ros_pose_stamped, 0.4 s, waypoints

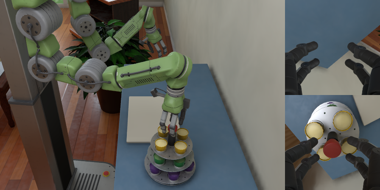R 537 -255 219, 0 0 -100, 36 93 0, 53, tips 18 -34 146, 18 35 147, -18 34 146, -18 -35 147. L 437 431 172, 27 22 -94, -62 78 0, 54, tips 19 35 146, 18 -35 147, -18 -34 146, -18 34 146. Base. Camera 518 -1054 919, -9 81 -58, 99 12 0
right_pose: {position: {x: 0.5369, y: -0.2553, z: 0.2192}, orientation: {x: 0.183, y: 0.983, z: 0.000, w: 0.000}}
right_gripper: {position: 0.0528}
right_thumb: {thumb_x: 0.0184, thumb_y: -0.0339, thumb_z: 0.1463}
right_index: {index_x: 0.0184, index_y: 0.0349, index_z: 0.1469}
right_middle: {middle_x: -0.0184, middle_y: 0.0340, middle_z: 0.1464}
right_ring: {ring_x: -0.0184, ring_y: -0.0350, ring_z: 0.1471}
left_pose: {position: {x: 0.4373, y: 0.4312, z: 0.1719}, orientation: {x: -0.324, y: 0.930, z: 0.058, w: 0.165}}
left_gripper: {position: 0.0537}
left_thumb: {thumb_x: 0.0185, thumb_y: 0.0349, thumb_z: 0.1463}
left_index: {index_x: 0.0184, index_y: -0.0348, index_z: 0.1467}
left_middle: {middle_x: -0.0184, middle_y: -0.0338, middle_z: 0.1462}
left_ring: {ring_x: -0.0184, ring_y: 0.0339, ring_z: 0.1463}
base: {forward: 0.0000, left: 0.0000, turn_left: 0.000}

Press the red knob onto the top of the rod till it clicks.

right_pose: {position: {x: 0.5249, y: -0.2193, z: 0.2510}, orientation: {x: 0.233, y: 0.972, z: 0.002, w: 0.000}}
right_gripper: {position: 0.0533}
right_thumb: {thumb_x: 0.0184, thumb_y: -0.0337, thumb_z: 0.1461}
right_index: {index_x: 0.0184, index_y: 0.0347, index_z: 0.1470}
right_middle: {middle_x: -0.0184, middle_y: 0.0347, middle_z: 0.1462}
right_ring: {ring_x: -0.0184, ring_y: -0.0341, ring_z: 0.1469}
left_pose: {position: {x: 0.4379, y: 0.4312, z: 0.1716}, orientation: {x: -0.324, y: 0.930, z: 0.058, w: 0.165}}
left_thumb: {thumb_x: 0.0185, thumb_y: 0.0357, thumb_z: 0.1463}
left_index: {index_x: 0.0184, index_y: -0.0342, index_z: 0.1466}
left_middle: {middle_x: -0.0184, middle_y: -0.0332, middle_z: 0.1461}
left_ring: {ring_x: -0.0184, ring_y: 0.0340, ring_z: 0.1463}
